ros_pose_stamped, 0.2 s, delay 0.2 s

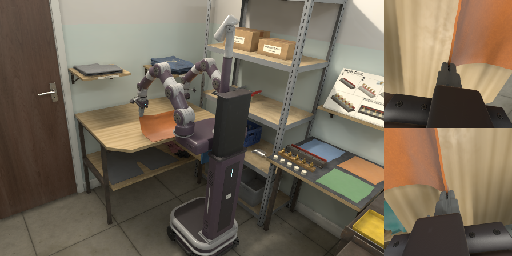R 538 -157 937, 14 0 -99, 99 0 14, 3. L 540 216 939, 15 -1 -99, -99 0 -15, 2. Base. Camera -1127 1117 1744, 69 -58 -43, -62 -78 6
right_pose: {position: {x: 0.5380, y: -0.1570, z: 0.9372}, orientation: {x: 0.705, y: 0.706, z: 0.049, w: 0.047}}
right_gripper: {position: 0.0025}
left_pose: {position: {x: 0.5404, y: 0.2164, z: 0.9392}, orientation: {x: -0.706, y: 0.704, z: -0.054, w: 0.050}}
left_gripper: {position: 0.0025}
base: {forward: 0.0000, left: 0.0000, turn_left: 0.000}

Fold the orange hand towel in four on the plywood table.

right_pose: {position: {x: 0.5707, y: -0.1563, z: 0.9262}, orientation: {x: 0.705, y: 0.705, z: 0.055, w: 0.053}}
right_gripper: {position: 0.0000}
left_pose: {position: {x: 0.5725, y: 0.2164, z: 0.9279}, orientation: {x: -0.706, y: 0.704, z: -0.057, w: 0.053}}
left_gripper: {position: 0.0000}
base: {forward: 0.0001, left: 0.0000, turn_left: 0.000}
